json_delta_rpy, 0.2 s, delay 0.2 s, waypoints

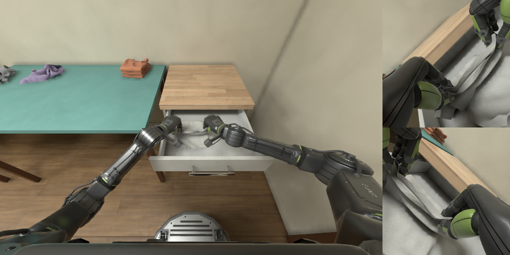R 552 -76 742, 40 19 -90, 81 38 44, 0, tips 16 38 125, 20 51 126, 4 48 126, -12 47 122, -28 49 109. L 548 65 743, 40 -18 -90, -82 38 -43, 0, tips 14 -39 125, 22 -52 126, 4 -52 126, -13 -47 122, -27 -49 109. Base. Head 0 48. Camera 101 0 1253, 67 0 -74, 0 -100 0

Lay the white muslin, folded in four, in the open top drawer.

{"right": {"position": {"x": -14.1, "y": -3.8, "z": -21.6}, "rotation": {"roll": -1.1, "pitch": 1.0, "yaw": -0.3}, "thumb": {"thumb_x": 1.7, "thumb_y": 20.0, "thumb_z": -7.2}, "index": {"index_x": -0.8, "index_y": -12.3, "index_z": -4.9}, "middle": {"middle_x": 0.2, "middle_y": -6.2, "middle_z": -3.4}, "ring": {"ring_x": 0.1, "ring_y": -0.4, "ring_z": 0.4}, "little": {"little_x": 0.1, "little_y": 0.0, "little_z": 0.0}}, "left": {"position": {"x": -15.2, "y": 0.9, "z": -23.7}, "rotation": {"roll": 0.7, "pitch": 0.7, "yaw": -0.1}, "thumb": {"thumb_x": 2.2, "thumb_y": -22.0, "thumb_z": -8.4}, "index": {"index_x": -2.4, "index_y": 14.0, "index_z": -6.0}, "middle": {"middle_x": 0.3, "middle_y": 6.4, "middle_z": -3.2}, "ring": {"ring_x": 0.1, "ring_y": -1.0, "ring_z": 0.1}, "little": {"little_x": -0.8, "little_y": -0.5, "little_z": 0.0}}, "base": {"forward": 0.0, "left": -0.5, "turn_left": 0.0}, "head": {"pan": 0.5, "tilt": 0.2}}
